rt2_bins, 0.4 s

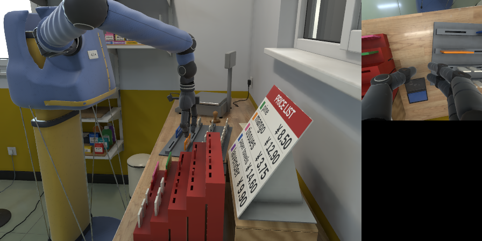R 683 -241 160, 0 7 -100, 4 100 7, 25, tips 0 -24 176, 15 23 178, -15 24 178. Base. Camera 950 -1421 586, -23 92 -30, 97 24 -1

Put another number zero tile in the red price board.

0 134 156 124 129 128 186 212 128 128 128 128 128 128 128 128 128 128 128 128
